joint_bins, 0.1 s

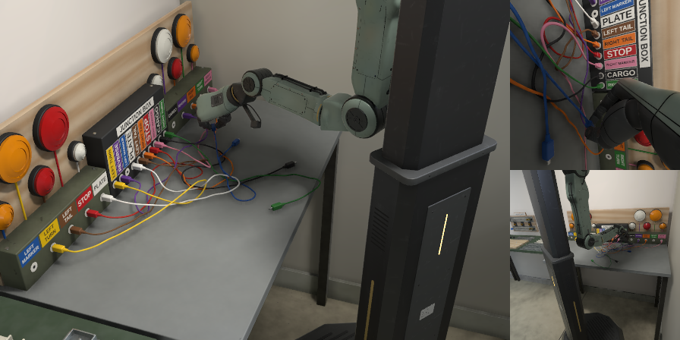R joints -15 -6 98 10 -41 -67, 581 137 60, 58 -29 -76, 44 90 0, 1, tips 20 41 148, 22 67 150, 8 54 76, -13 52 67. Torso joints 827. Base. Camera -790 863 880, 71 -45 -54, -54 -84 -1

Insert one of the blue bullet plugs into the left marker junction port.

127 127 133 139 121 113 0 128 128 128 128 128 128 128 128 128 128 128 128 128 128 128 128
